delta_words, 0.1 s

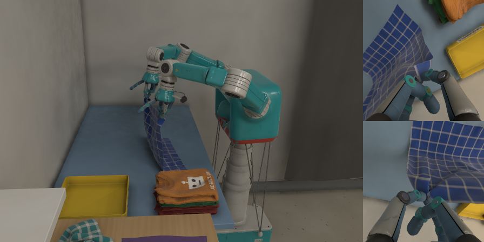R -151 515 1548, -17 98 -6, -36 -12 -93, 0, tips 0 -3 120, -17 0 79, 0 9 122, -98 0 106. L -67 513 1275, -17 98 -6, 31 0 -95, 0, tips 0 3 119, -17 0 79, 0 -9 123, -98 0 106. Base. Camera 786, 2 38 92, 100 -4 0

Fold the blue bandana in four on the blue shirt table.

R left 26 down 22 near 9 ccw 4 tipleft 3 open 1t500503498i500500501m500492496r500500500 L left 26 down 22 near 9 tipnear 1 tipleft 3t500498499i500500500m500508496r500500500 B500500500
